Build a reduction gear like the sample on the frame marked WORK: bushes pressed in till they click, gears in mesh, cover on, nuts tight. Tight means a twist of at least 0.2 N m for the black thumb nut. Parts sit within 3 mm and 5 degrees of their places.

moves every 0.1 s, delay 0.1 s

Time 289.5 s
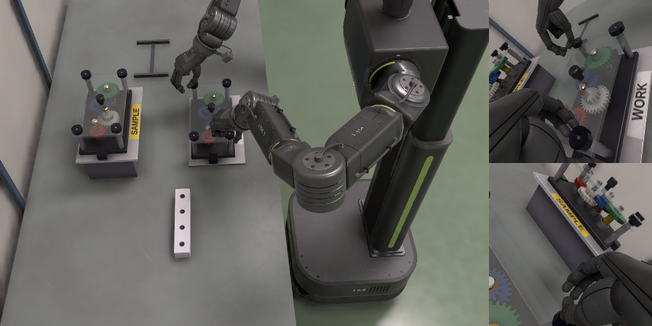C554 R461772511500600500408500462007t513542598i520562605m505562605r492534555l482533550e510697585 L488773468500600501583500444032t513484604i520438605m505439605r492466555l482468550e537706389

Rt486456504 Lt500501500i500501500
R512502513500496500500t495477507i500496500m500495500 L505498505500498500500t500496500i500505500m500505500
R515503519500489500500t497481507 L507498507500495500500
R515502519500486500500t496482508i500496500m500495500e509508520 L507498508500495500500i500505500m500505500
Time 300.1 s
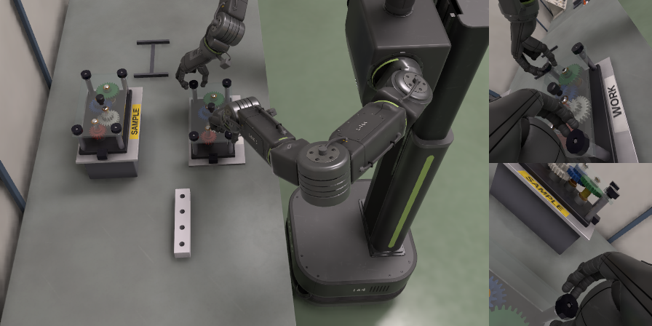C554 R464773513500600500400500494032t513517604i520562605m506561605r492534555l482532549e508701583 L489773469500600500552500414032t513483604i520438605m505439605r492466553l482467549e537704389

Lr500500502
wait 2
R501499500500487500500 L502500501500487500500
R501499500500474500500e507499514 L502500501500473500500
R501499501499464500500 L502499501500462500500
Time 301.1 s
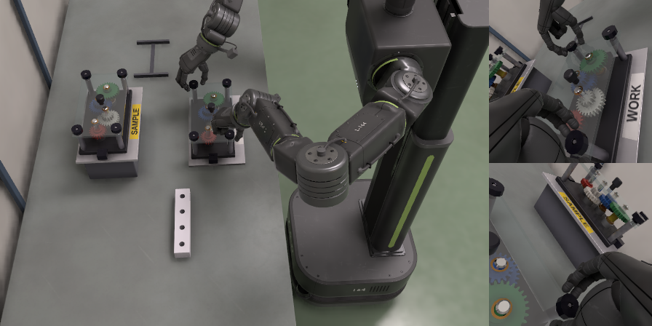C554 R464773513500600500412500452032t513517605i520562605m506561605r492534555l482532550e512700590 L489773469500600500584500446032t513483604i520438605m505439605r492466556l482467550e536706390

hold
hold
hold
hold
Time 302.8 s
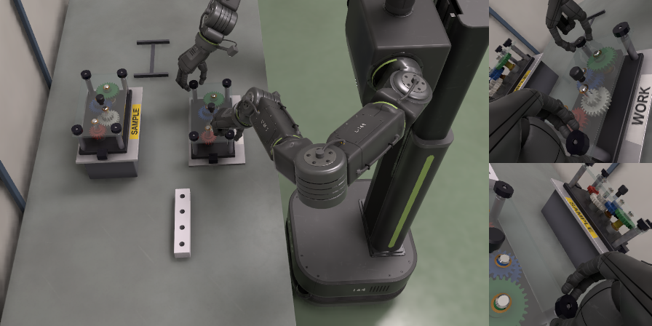C554 R463773514500600500414500449025t513521605i520558605m506558605r492534555l482532550e512700590 L489773469500600500586500449025t513480604i520441605m505443605r492466556l482467550e536706390

Rt500505500i500496500m500495500 L501499501t500497500m500505500
R501499501500501500500t499500500i500496500m499500500 Lt500497500i500504500m500505500
Rt500507498m499496498 Lt500501500i500499500m500501499
R501499500500502500500t502523492i499490497m499488495r500500498l500501499 L501500500500501500500t501486496i499506498m500507497r500500499l500500499
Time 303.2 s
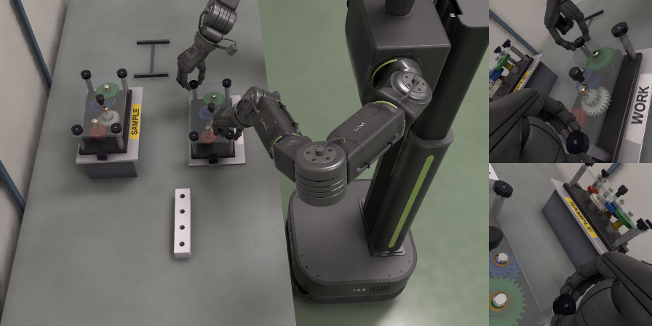C554 R463773514500600500414500449022t513522605i520556606m505556606r492534555l482532550e512700590 L489773469500600500586500448021t513479604i520444605m505446606r492466556l482467550e536705390

R501499500500506500500t503530487i498487495m500485493l501500498 L501500500500506500500t503471488i498513495m499514493r500500497l500500498
R501499500500512500500i498487495m500486494r500500497 L501500500500512500500t505462481i498519493m499519490
R501499499500518500500t502529488i498486495l501500498 L501499500501519500500t504464482l501500498
R501499499500523501500t503528488m499486494r500500498l500500498 L500499500500523500500i497519494m500518491r500500498l501500498
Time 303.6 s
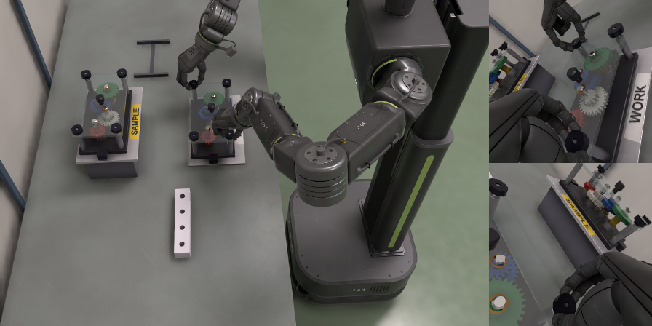C554 R463773514501600500411500454018t513524604i520555605m506554605r492534553l483533548e512700589 L489773469500600500583500444017t513476604i520445604m504447605r492466553l482467548e536705389

R501499499500523501500r500500498l500500498 L500499500500523500500t502471487i497515495m501515493r500500498
R501499500500521501500t506530486m499484493r500500498l500500498 L500499500500521500500t500475490i497514496m501513495r500500498l500500498e499490503
R500499500500518500500t509534484i497485495m499482492r500500498 L501499501500517500500t498475490m500512495r500500498l500500498
R500499500500515500500t511537480i497484493m498480490r500500498l500501498 L501499501500515500500t497471487i497516494m500513494r500500498
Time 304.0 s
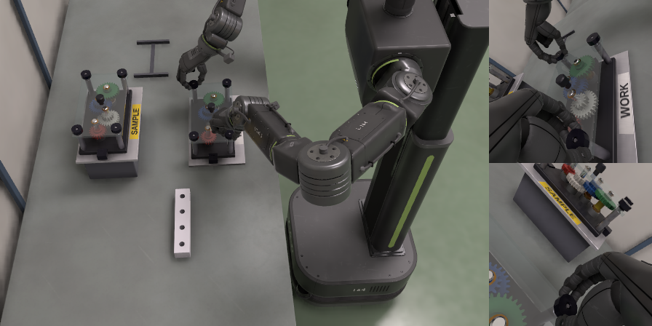C554 R463773513500600499402500480017t508524604i521553605m506555605r492534550l482533546e509701585 L489773468500600500564500423016t518475604i520444605m504449605r492466551l483467546e537702389

R500499501500512500500t513539479i496484493r500500498 L501499501500512500500t496468484i497519493m500515492r500500498l500499498
R501499501500510500500i496484493m496479489r500501498 L501499502501511500500t496465481i497521491m500516491r500499498
R501499500500509500500t514539478l500501499e497497491 L501499501500509500500i498521492
R501499500500508500500 L501499501500508500500t495465481m501514492l500499499
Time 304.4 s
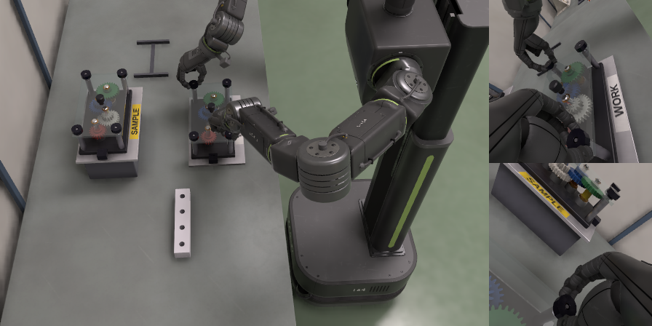C554 R463773514500600499400500494017t507524604i519553605m508554605r492534548l482534544e508701583 L489773469500600500553500415015t519475604i518444605m503451604r492466548l482466544e537702390

R501499500500507500500t516539478r499501499 L501499501500507501500t494465482r499499499
R501499500500506500500i498482492m499481490l500501499 L501499501500507500500
R501499499500506500500 L502499501500506500500t492465481m500514493
R501499499500506500500 L503499502500506500500e498500501
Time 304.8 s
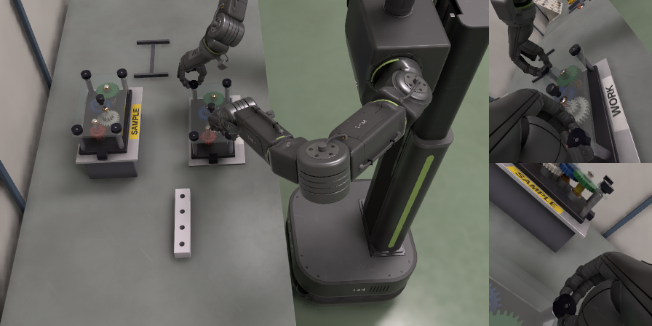C554 R463773514500600499400500501016t507525604i520553605m505552605r491535547l482535543e508700582 L488773468500600500547500412015t516475604i519444605m505450604r492465548l482465543e537703389

Rt517539478r500501500 Lt505469484i498521491m499511494r500499499
L506499499500503500500t512483491i498519492m498515492
Lm497517492
Rt516540477i496482492 Li498518492
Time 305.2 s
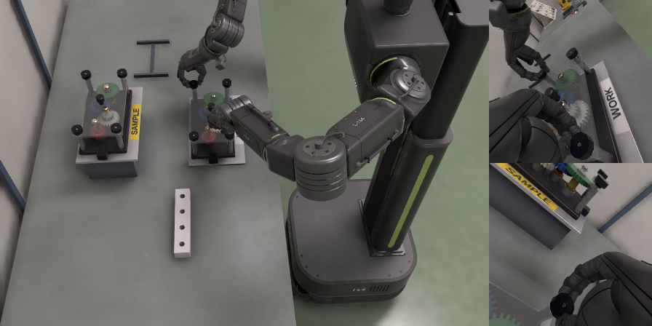C554 R463773515500600499400500506016t509524604i521553604m509552604r491536547l482535543e507700581 L488773470500600500542500409000t504455596i519450604m506452604r491464547l482465543e536703390

Lt512483490i497519492m498519490
Rt517540476 Lt512482489i498520492
Rt510522492i497491497m497490496 Lt511486492i499517493m498516491r500500501
R502499496500501500500t499500500i499500500m500500501 L505500496499501500500t509501501i496506497m500505496r500501503l500500502
